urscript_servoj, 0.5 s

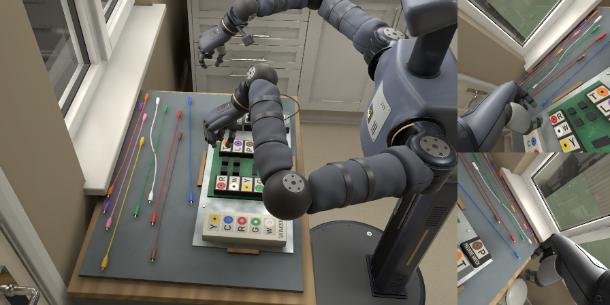R joints 99 58 -87 105 70 -72 25, 587 -282 185, 6 -23 -97, 94 33 -2, 12, tips 15 28 125, 15 66 126, 6 43 74, -10 40 66, -21 39 59. L joints 96 28 -82 110 62 -101 76, 524 77 184, -4 14 -99, -100 -4 4, 11, tips 15 -28 124, 15 -64 126, 6 -43 74, -10 -40 66, -21 -40 59. Torso joints 632. Base. Camera 445 889 977, 5 -70 -71, -100 -8 1
servoj([1.7215, 1.0169, -1.5222, 1.8247, 1.2155, -1.2602, 0.4390]) # right
rq_move(223) # right
set_thumb([0.015, 0.028, 0.125]) # right
set_index([0.015, 0.066, 0.126]) # right
set_middle([0.006, 0.043, 0.074]) # right
set_ring([-0.010, 0.040, 0.066]) # right
set_little([-0.021, 0.039, 0.059]) # right
servoj([1.6672, 0.4866, -1.4254, 1.9154, 1.0876, -1.7586, 1.3318]) # left
rq_move(227) # left
set_thumb([0.015, -0.028, 0.124]) # left
set_index([0.015, -0.064, 0.126]) # left
set_middle([0.006, -0.043, 0.074]) # left
set_ring([-0.010, -0.040, 0.066]) # left
set_little([-0.021, -0.040, 0.059]) # left
set_torso([0.632])
set_base([0.000, 0.000, 0.0000])

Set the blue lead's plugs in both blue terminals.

servoj([1.6247, 0.8571, -1.6384, 1.6159, 0.9704, -1.1677, 0.5638]) # right
rq_move(231) # right
set_thumb([0.015, 0.030, 0.125]) # right
set_index([0.015, 0.064, 0.126]) # right
set_ring([-0.010, 0.040, 0.065]) # right
set_little([-0.020, 0.039, 0.058]) # right
servoj([1.6095, 0.4224, -1.6092, 1.6780, 0.9224, -1.7117, 1.2550]) # left
rq_move(233) # left
set_thumb([0.015, -0.030, 0.124]) # left
set_index([0.015, -0.064, 0.125]) # left
set_middle([0.006, -0.043, 0.075]) # left
set_ring([-0.011, -0.040, 0.066]) # left
set_little([-0.021, -0.039, 0.059]) # left
set_torso([0.630])
set_base([0.000, 0.000, -0.0005])
